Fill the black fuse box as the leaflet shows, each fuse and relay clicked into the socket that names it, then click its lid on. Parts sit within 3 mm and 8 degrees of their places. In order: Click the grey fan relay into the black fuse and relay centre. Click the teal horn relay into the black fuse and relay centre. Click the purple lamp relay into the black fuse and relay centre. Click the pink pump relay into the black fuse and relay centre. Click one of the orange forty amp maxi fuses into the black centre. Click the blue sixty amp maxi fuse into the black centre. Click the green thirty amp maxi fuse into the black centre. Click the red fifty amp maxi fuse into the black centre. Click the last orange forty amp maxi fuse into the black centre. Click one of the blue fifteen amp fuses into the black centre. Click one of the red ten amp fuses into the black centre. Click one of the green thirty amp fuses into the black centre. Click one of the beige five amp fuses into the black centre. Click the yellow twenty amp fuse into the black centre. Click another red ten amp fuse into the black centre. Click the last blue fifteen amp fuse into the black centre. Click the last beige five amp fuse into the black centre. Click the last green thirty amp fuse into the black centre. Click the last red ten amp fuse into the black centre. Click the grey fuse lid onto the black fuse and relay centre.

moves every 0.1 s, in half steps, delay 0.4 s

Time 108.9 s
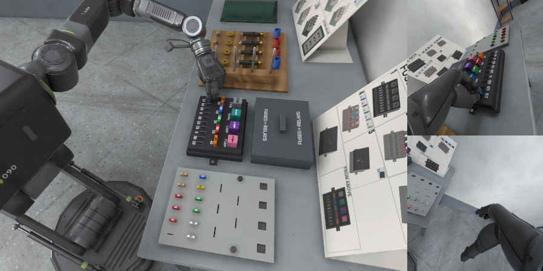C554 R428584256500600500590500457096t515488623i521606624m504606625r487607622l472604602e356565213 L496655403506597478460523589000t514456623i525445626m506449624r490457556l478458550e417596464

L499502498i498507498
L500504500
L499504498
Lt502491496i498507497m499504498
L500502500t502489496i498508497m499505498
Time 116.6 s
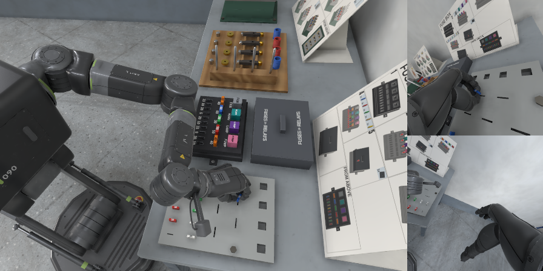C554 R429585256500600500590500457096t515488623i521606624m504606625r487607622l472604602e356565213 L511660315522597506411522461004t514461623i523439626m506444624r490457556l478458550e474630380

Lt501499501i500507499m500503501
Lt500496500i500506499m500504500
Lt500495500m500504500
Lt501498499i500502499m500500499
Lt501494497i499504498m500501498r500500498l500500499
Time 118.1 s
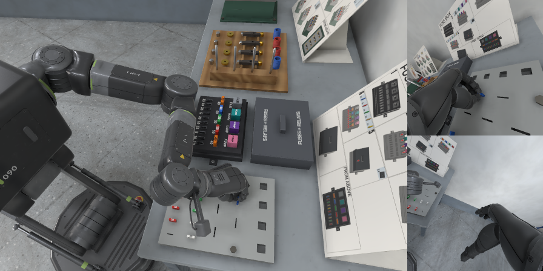C554 R429584256500600500590500457096t515488623i521606624m504606625r487607622l472604602e356565213 L511660315522597506411522461000t515458624i524447625m506449624r490460561l479461554e474630381

Lr500498500l500499500
hold
Lt501496499i499504499l500500501
Lt501498499i500501499r500501500
L498500501t500501500i500499500m500499500r500501499l500500499
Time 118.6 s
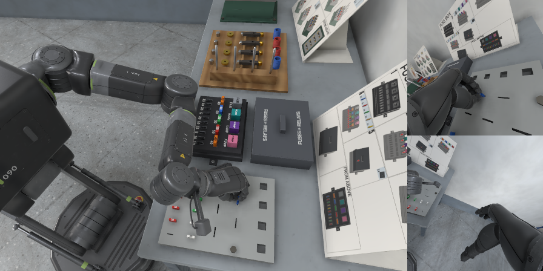C554 R429584256500600500590500457096t515488623i521606624m504606625r487607622l472604602e356565213 L512660315522597506411522461000t515459624i524447626m506449624r490459558l479460552e474630381

Lt500501500i500498500l500500499
Lt500502500i500498500m500498500
Lt500503500i500498500m500497500
L500498503t500505500i500495500m500494500l500500501
Lt500505500i499493500m500492501r500501504l500500503
Li500495499l501501503
Lt501503501i500498500l500500502
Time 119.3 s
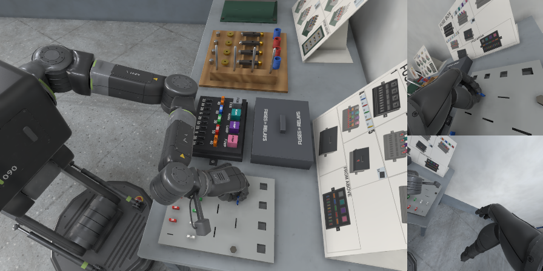C554 R429585256500600500590500457096t515488623i521606624m504606625r487607622l472604602e356565213 L511660315522597506411522461000t514461624i524445626m506448624r490459558l478460552e474630381

Lr500500502l501502503
L498496501r500500502
Ll501501503
L498494501501506502500r500500502
L498492501501514504500r500500502
L500490503501522507500l500499501
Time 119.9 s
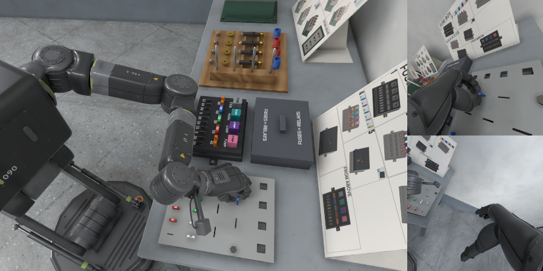C554 R429584256500600500590500457096t515488623i521606624m504606625r487607622l472604602e356565213 L512660316521597506411522461013t515467625i524439626m506439625r490460562l479461556e474630381

L501490502501530507500r500500502
L502488503499534508500
L501486502500536510500
L503488500500538510500
L503494498500536510500e501486533
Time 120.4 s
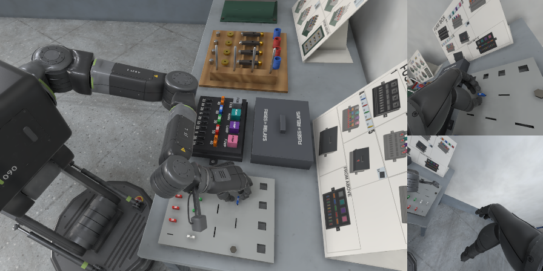C554 R429584256500600500590500457096t515488623i521606624m504606625r487607622l472604602e356565213 L511659315519598505406519472013t515467625i524439626m506439625r491460565l479461559e474629384

L503496498500536510500
L502498499500536510500
L501498502501524507500
hold
L500498500500502500500
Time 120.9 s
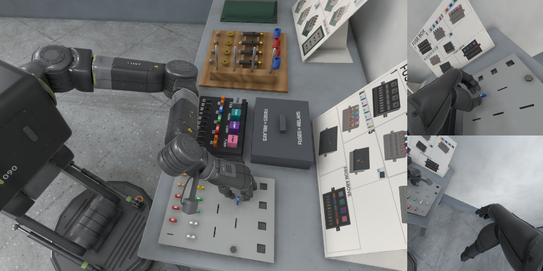C554 R429584256500600500590500457096t515488623i521606624m504606625r487607622l472604602e356565213 L512657315511599501401511503013t515467625i524439626m506439625r491460566l479461559e474626393

hold
L498498501
L497500500
L497506500
L497512500
L497514500
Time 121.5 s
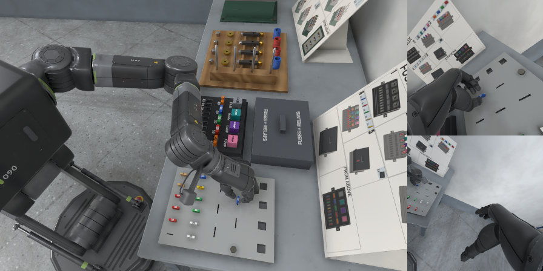C554 R429584256500600500590500457096t515488623i521606624m504606625r487607622l472604602e356565213 L513657315507600500402507518013t515467625i524439626m506439625r491460566l479461559e474625397

L498512501t500494500i500506500m500504501
L500508500t500493500
L500504500t500493499i500507499m500505500
Lt500493499i500507499m500506499
Lt500498499i500501499m500502499
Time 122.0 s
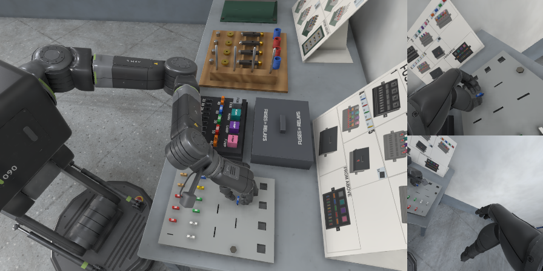C554 R429584256500600500590500457096t515488623i521606624m504606625r487607622l472604602e356565213 L512660314507600500402507518013t515467625i524439626m506439625r491460566l479461559e474626397

Lt500493498i499502499m500502499r499499499
Lt501488496i498504498m500504498r500500497l500500498
Lt501486495i498506498m499505497
L498490501500512500500m499506497r500500497l501500497
L498478504500528500500r500500497
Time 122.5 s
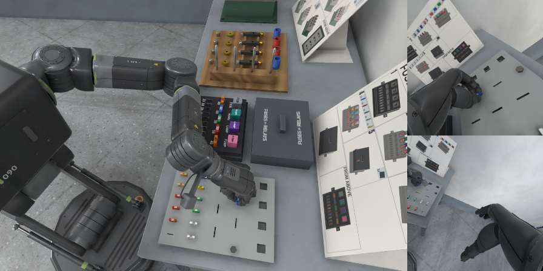C554 R429584256500600500590500457096t515488623i521606624m504606625r487607622l472604602e356565213 L512661314507600500402507518002t515462625i524445626m506444626r491460566l479461559e474627396

L497458510500538500500r500500497l501499498
L495442519499540498500r500500497l500500498
L489440547499540498500e489466573
L482456581500540500500r500500497l500500498e474468602
L478474601498540501500e456474619
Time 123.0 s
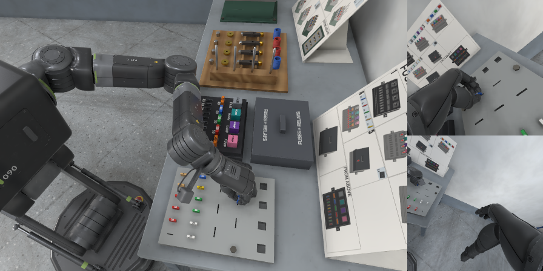C554 R429585256500600500590500457096t515488623i521606624m504606625r487607622l472604602e356565213 L512658314507600500405506530001t515460624i524445626m506444625r490460562l479461556e474626399

L477488610498540501500
L477496613500540500500t501489496r499499498l500499498
L477500610501540502500
L476500608500540503500
L477498610500540503500r500498499l500499499
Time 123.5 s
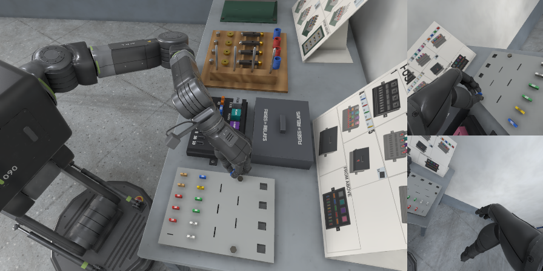C554 R429584256500600500590500457096t515488623i521606624m504606625r487607622l472604602e356565213 L509648331507600497421507561000t515460624i524445626m506444625r491460558l479460553e469619420

L476500611500540500500
L477500610500540500500
L477498610501540502500
L476498608501540502500
L476498608501540502500
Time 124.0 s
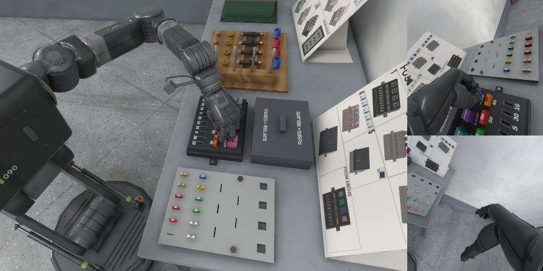C554 R429584256500600500590500457096t515488623i521606624m504606625r487607622l472604602e356565213 L503648359505600495448507585001t515460624i524445625m506444625r490459556l478459551e450612446

L476500608501540502500
L481504595500540503500
L483510578500540503500
L487516554501540502500
L492518532501540502500
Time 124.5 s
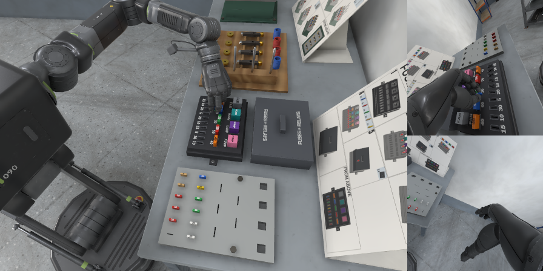C554 R429584256500600500590500457096t515488623i521606624m504606625r487607622l472604602e356565213 L498647388503600494481507598001t515460624i524445625m506444625r490458556l478458551e433602458

L496514511501528502500
hold
L499498498
hold
hold
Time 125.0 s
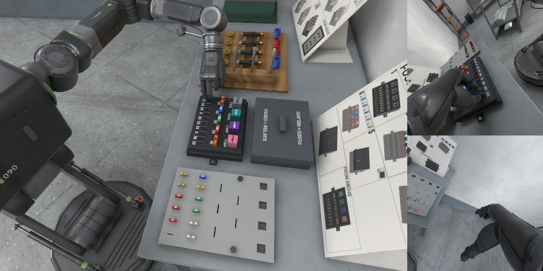C554 R429584256500600500590500457096t515488623i521606624m504606625r487607622l472604602e356565213 L495651403500600492515508599001t515460624i524445625m506444625r490458556l478458551e431601459

hold
hold
L498498497
hold
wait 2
L499504496500496500500t501486495i498508497m500506497r500499500
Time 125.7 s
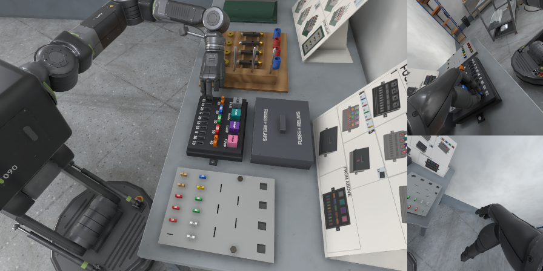C554 R429584256500600500590500457096t515488623i521606624m504606625r487607622l472604602e356565213 L495651403500600493517507598001t515460624i524445625m506444625r490458556l478458551e432602458

L499510496500492500500t502481493i498511496m500509496
L499512496500492500500
L499510498t503480492
L500508500
L498510501
L498512501
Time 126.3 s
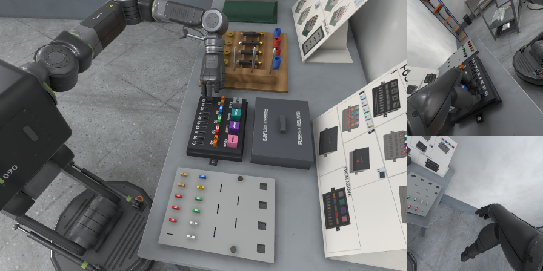C554 R429584256500600500590500457096t515488623i521606624m504606625r487607622l472604602e356565213 L495653403500600493514507599000t515460624i524446625m506444625r490457556l478458551e432602459

L498514501
hold
hold
hold
L500514500t503479491i497512495m499510495
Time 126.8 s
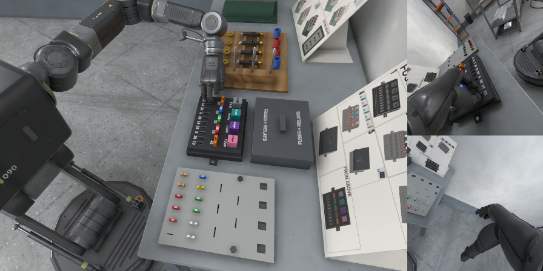C554 R428584256500600500590500457096t515488623i521606624m504606625r487607622l472604602e356565213 L495654403500600492513508599000t515460624i524446626m507444625r490457556l478458551e431601459

L500520503t503478491
L500522503
L500522503
L498520501
hold
hold
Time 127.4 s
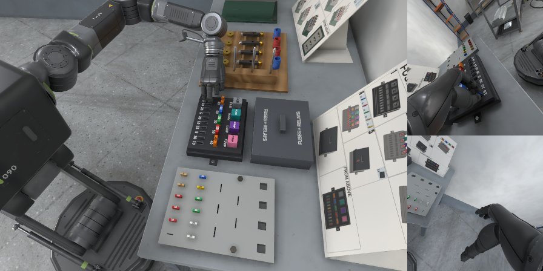C554 R428584256500600500590500457096t515488623i521606624m504606625r487607622l472604602e356565213 L495655403500600492513508599000t515460624i524446625m507445625r490457556l478458551e431602459

L500510500t501488496i499506498m499505498
L500500497t500501500i500501500m500501500
L499498496i500499500m500499500
L498496494t500501500i500498500m500498500
L498486494t500501500i500497500m500497500
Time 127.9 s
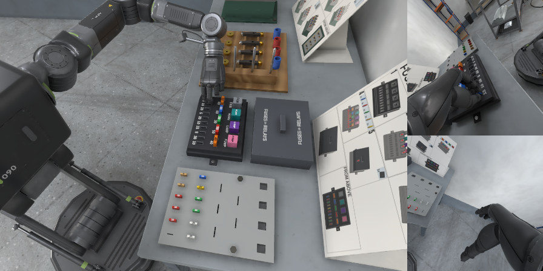C554 R428584256500600500590500457096t515488623i521606624m504606625r487607622l472604602e356565213 L495656403501600492513508599000t515459624i524446625m507444625r490457556l478458551e431602459

L497472490t500502500i500497500m500497500
L491466466t500504499i500495500m500497500r500502503l500501503
L484472441t500504499r500503504
L480482417i500498500r500502506l501502506
L477490403500502500500t500501500
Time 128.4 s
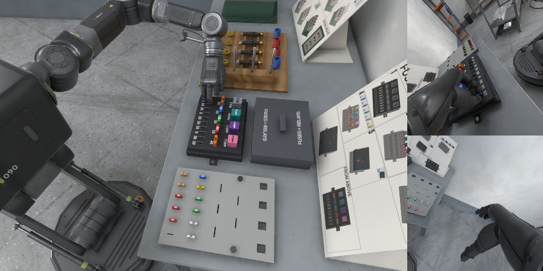C554 R429584257500600500590500457096t515488623i521606624m504606625r487607622l472604602e356565213 L495654402500600493513507599006t515464625i524443626m507442625r490457556l478458551e431602459

L474496393500502500500r500500502l500500503
L474498396r500500502l500500502
L474500396r500500502l500500502e544520472
L472500394500502500500e549522466
L472498394r500500502e555528456
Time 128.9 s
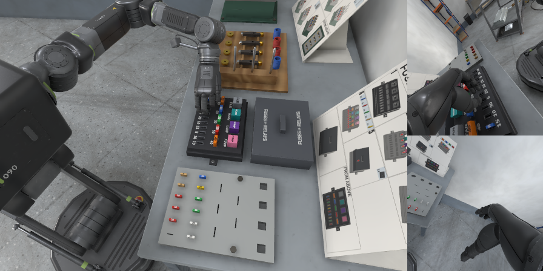C554 R429584256500600500590500457096t515488623i521606624m504606625r487607622l472604602e356565213 L490649383500600493514507599013t515467624i524439626m507440625r490460562l479461557e435604457

L474500396r500500502l500500501e557528450
L474500396e556528445
L472500397499502498500
L471498396
L474498396
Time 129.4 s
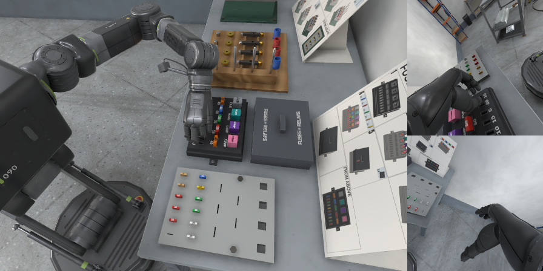C554 R429584256500600500590500457096t515488623i521606624m504606625r487607622l472604602e356565213 L483649357499600494515506599012t515467624i524439626m507440625r490460565l478461559e447611448

L474500396
L473500399499502498500e548512416
L473502399
L473504402
L477512416
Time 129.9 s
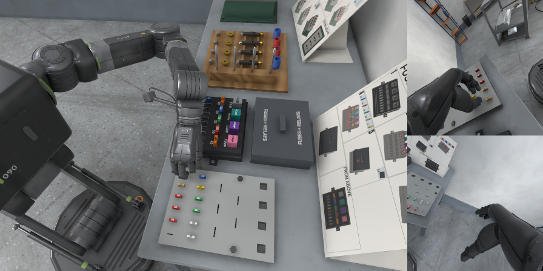C554 R429584256500600500590500457096t515488623i521606624m504606625r487607622l472604602e356565213 L477650330499600494516506599012t515467624i524439626m507440625r490460566l478461560e462618431

L481520434500502500500
L489524460
L495522484
L499514498
hold
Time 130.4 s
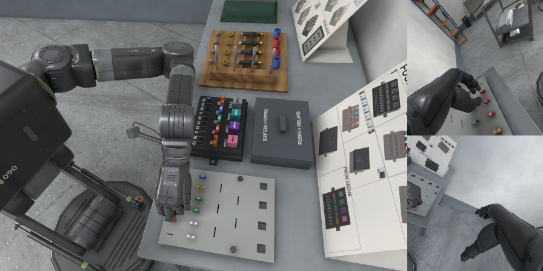C554 R429584256500600500590500457096t515488623i521606624m504606625r487607622l472604602e356565213 L471652305500600494517506598012t515467624i524439626m507439625r490460566l478461560e472621409

hold
L498498501
hold
hold
hold
L498498504
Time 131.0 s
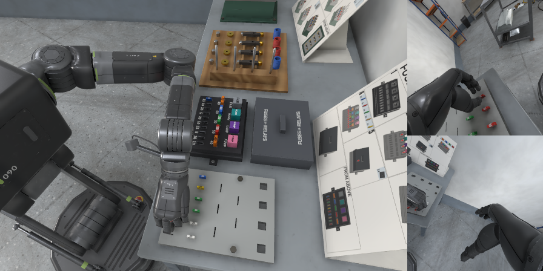C554 R429584256500600500590500457096t515488623i521606624m504606625r487607622l472604602e356565213 L470656301500600494518506598012t515467624i524439626m507439625r490460566l478461560e473624404

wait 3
L498504501
L498512501
L498516501
L500514500t500498500i500504500m500503500
L500510500t500496500i500506500m500505500
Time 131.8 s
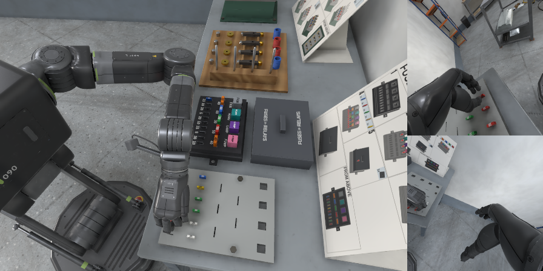C554 R429584256500600500590500457096t515488623i521606624m504606625r487607622l472604602e356565213 L470656302500600494518506598012t515467624i524439626m507439625r490460566l478461560e473624404

L498508501i500506500m500505500
Lt500496500i499506500m500505500
Lt500496500i499505499m500505500
Lt500499500i499502499m499501500
Lt501495498i499503498m499502498r500500499l501500499
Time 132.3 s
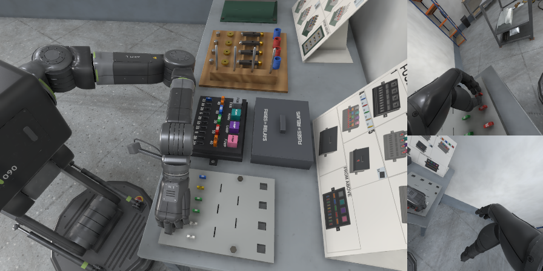C554 R429584256500600500590500457096t515488623i521606624m504606625r487607622l472604602e356565213 L470660302500600494518506598006t515465624i524443626m507443625r490460566l478461560e472626404

Lt502490496i499504498m499503497r500500497l501500497
L498494501t502489496i499505498m500504497
L498482501i499506498m500505498r500500497
L499464506t501490497r500500497l500500498
L502446512l501500498e505470509
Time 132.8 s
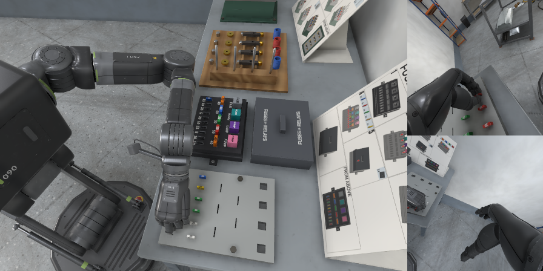C554 R429584256500600500590500457096t515488623i521606624m504606625r487607622l472604602e356565213 L470661302500600494518506598002t515463624i524447625m506446625r490460565l479461559e472626405

L507442535r500500497l501499498
L514452566r500500497l500499498
L522468592
L524484604r500499497l500500498
L525496605
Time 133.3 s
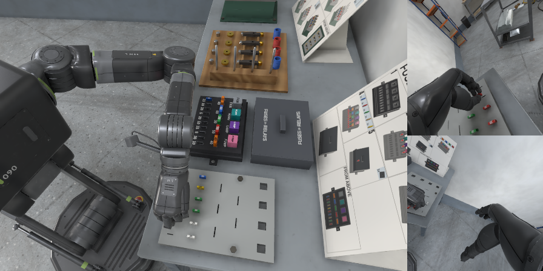C554 R429584256500600500590500457096t515488623i521606624m504606625r487607622l472604602e356565213 L470653303500600493518507598001t515462624i524447625m506446625r490460561l479460555e473623405

L524498604500500500500l500499498
L525498605
L524498604r499499499
L524498604
L525500605
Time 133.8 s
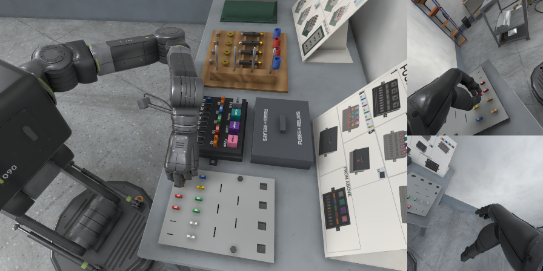C554 R429584256500600500590500457096t515488623i521606624m504606625r487607622l472604602e356565213 L476648327500600493518507598001t515462624i524447625m506446625r491459557l479460552e466618425

L524498604
L524498604
L524498604
L525498603
L525498605
